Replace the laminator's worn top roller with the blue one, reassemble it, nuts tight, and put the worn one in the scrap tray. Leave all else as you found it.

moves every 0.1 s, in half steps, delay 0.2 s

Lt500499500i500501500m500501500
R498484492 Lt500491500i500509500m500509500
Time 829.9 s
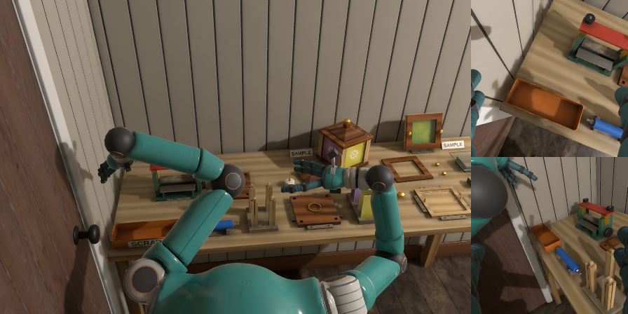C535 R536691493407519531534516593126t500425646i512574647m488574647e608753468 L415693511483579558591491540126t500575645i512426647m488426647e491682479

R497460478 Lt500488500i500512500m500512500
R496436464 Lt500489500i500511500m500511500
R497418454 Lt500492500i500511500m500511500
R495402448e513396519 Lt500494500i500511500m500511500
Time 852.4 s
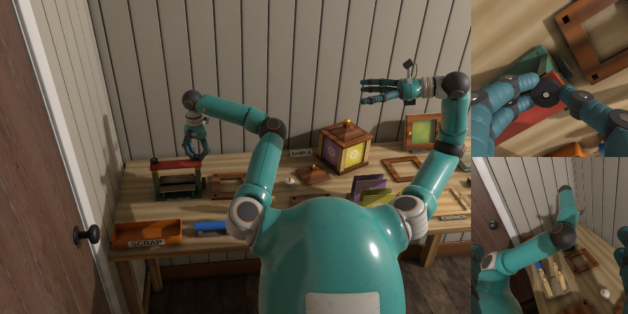C535 R591646530405519523526516595126t500425646i512574647m488574647e669703539 L461734584500600500594500465019t500517644i512482646m488480646e526691552

L498498498500380498500e498498500
L498498496500380498500e498492498
L498498496500380498500
L500498496500380498500e498504502
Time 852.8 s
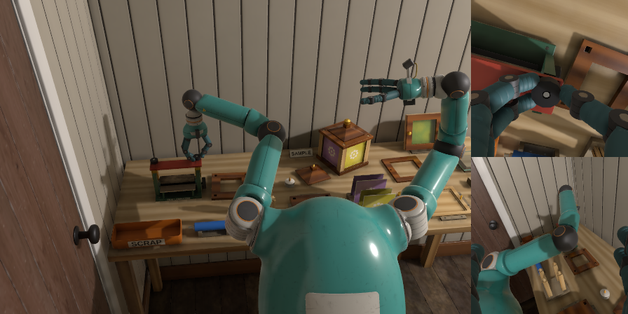C535 R591646530405519523526516595126t500425646i512574647m488574647e669703539 L460734584500600500591500541019t500517645i512482646m488480646e526693553

L500498496500380498500e500482494
L500498496500380498500e500488496
L500498496500382498500e502504500
L500498496500382498500e502498498
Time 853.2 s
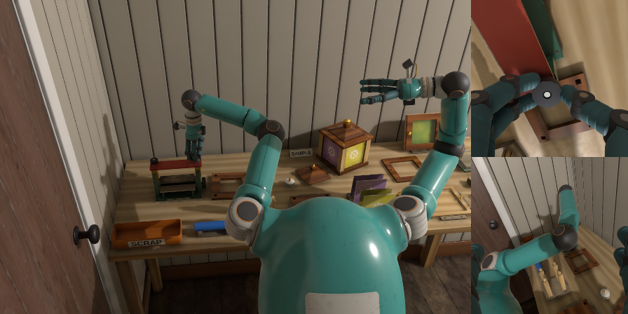C535 R590646530405519522526516595126t500425646i512574647m488574647e669703539 L460734584500600500514500599019t500518645i512483646m488481646e526692553

L502498496500380498500e500494498
L502498496500382498500
L502498498500416500500e498508504
L502498498500464500500
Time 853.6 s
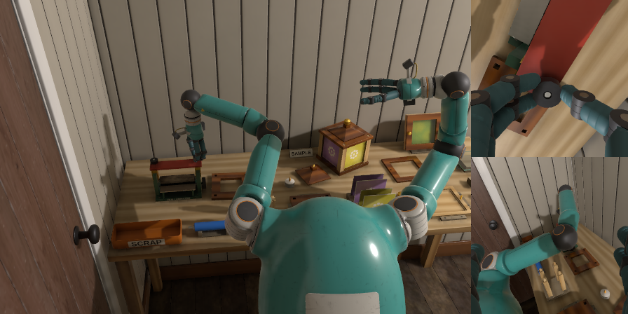C535 R590646530405519522526516595126t500425646i512574647m488574647e669703539 L459734584500600500441500581019t500518645i512484646m488481646e525692553

hold
hold
L502500500500502500500t500489496i500506498m500508498
L502500500500508500500t500497499i500502499m500502499
L502498500500522500500t500501500i500499500m500499500
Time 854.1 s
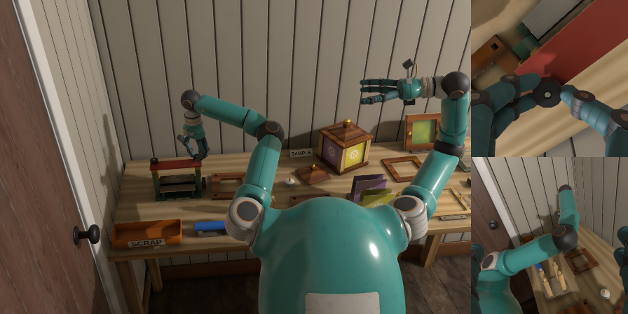C535 R590646530405519522526516595126t500425646i512574647m488574647e669703539 L459734584500600500422500562019t500518645i512484646m488481646e525694553

L502500500500540500500t500502500i500498500m500498500
L502500500500572500500t500503500i500497500m500496500e504488494
L502500500500602500500t500503500i500496500m500496500
L502500500500616502500i500497500m500498500e503474490
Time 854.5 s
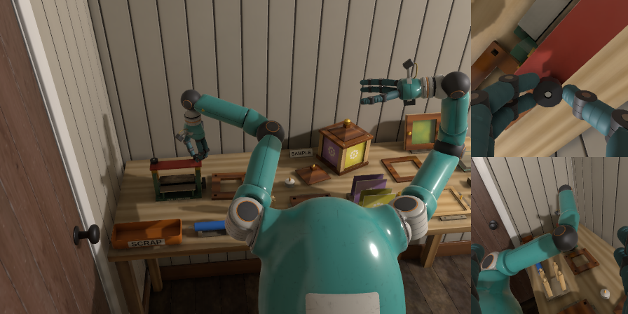C535 R591646530405519523526516595126t500425646i512574647m488574647e669703539 L460734584500600500438500578024t500521645i512482646m488479646e526692553

L502500500500618502500t500501499
L504498500500618502500t500501500i500498500e503472488
L502500500500618502500i500498500m500499500
L500500498500620500500t500501500e499474488
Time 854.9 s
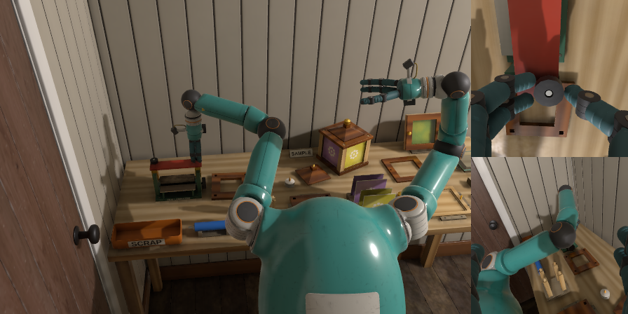C535 R591646530404519523526516595126t500425646i512574647m488574647e669703539 L460734584500600500507500600029t500524645i512478646m488477646e526688551

L500500498498620500500t500501500i500498500
L500500498500618502500e499470486
L502500498500618502500
L502500498500620500500e495468484
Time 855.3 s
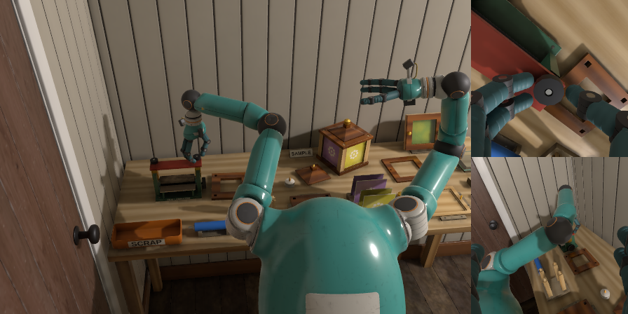C535 R591646530404519522526516595126t500425646i512574647m488574647e669703540 L460734584500600500582500557032t500525645i512476646m488476646e526683549

L500502498500620500500
L498500498500618502500e491464481
L498500498500618502500
L500498498500616500500
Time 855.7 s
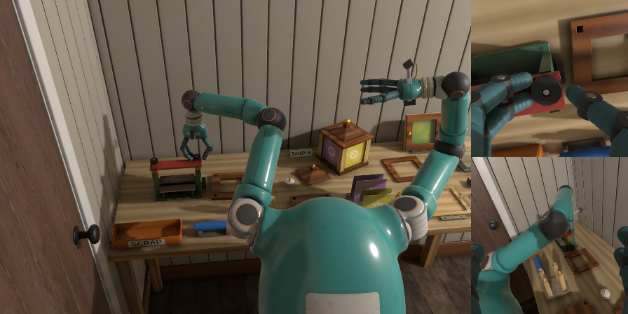C535 R591646530404519522526516595126t500425646i512574647m488574647e669703539 L461734583500600500596500472032t500525645i512475646m488476646e525677546

L498500498500614500500e494488494
L498500500500614502500e498498500
L498500500500614502500e498498500
L498500500500612500500e498502502
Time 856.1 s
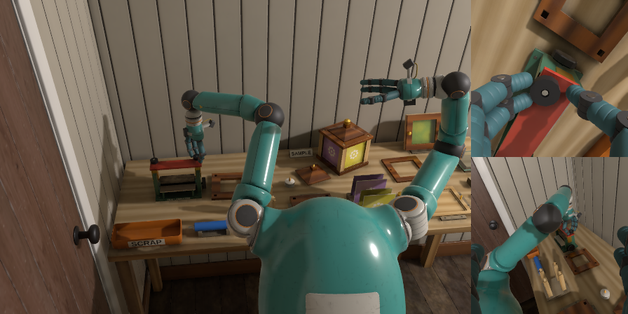C535 R591646530405519523526516595126t500425646i512574647m488574647e669703539 L460734583500600500531500405032t500525645i512475646m488476646e523671543

L498500500500612500500e500506504
L498500502500614502500e500502502
L500500502500614502500e500504502
L500500500500584500500
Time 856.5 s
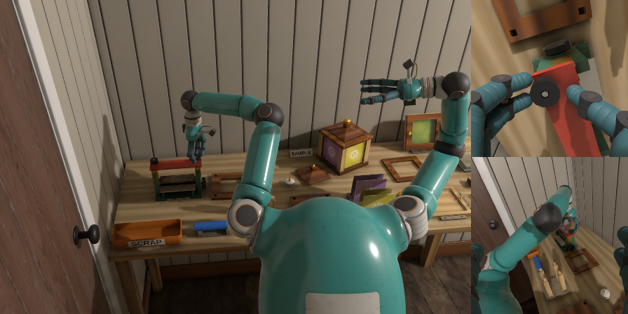C535 R591646530405519522526516595126t500425646i512574647m488574647e669703539 L460734583500600500449500414032t500525645i512475646m488476646e523671543

L500500500500538500500
hold
hold
L500500500500498500500t500496500i500504500m500505500e504510506
